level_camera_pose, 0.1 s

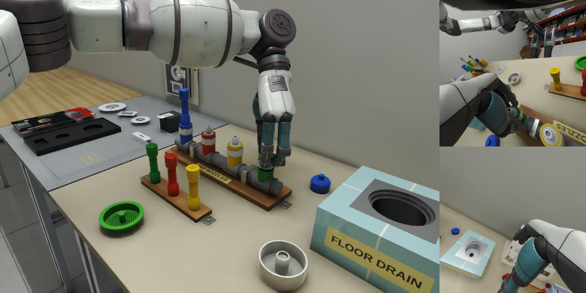R 309 23 226, 0 100 0, 77 0 64, 119, tips 21 -14 152, 30 130 154, 6 130 155. L 101 275 536, -1 100 0, -13 0 99, 30, tips 23 -31 153, 34 -81 155, 9 -81 154. Base. Camera 379, 0 43 90, 100 0 0
R577506306500600500577500564119t500500500i500500500m500500500 L525569384499600500487500599030t500500500i500500500m500500500 B500500500

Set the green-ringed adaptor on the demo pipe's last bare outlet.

R577506307 Lt499500500i500499500m500499500
